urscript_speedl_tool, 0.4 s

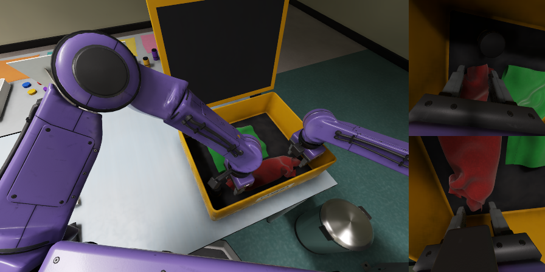R 345 590 325, 14 99 7, -43 0 90, 49. L 100 592 225, 0 100 1, -37 -1 93, 49. Base. Head 6 54. Camera 644, 0 81 58, 100 0 0

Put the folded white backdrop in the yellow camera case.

speedl(in_tool([-0.007, 0.014, -0.099, 0.00, 0.08, 0.11]), a=5) # right
rq_move(123) # right
speedl(in_tool([0.032, 0.015, -0.095, 0.02, 0.01, 0.02]), a=5) # left
rq_move(121) # left
set_base([0.000, 0.000, 0.000])
set_head([0.00, 0.00])
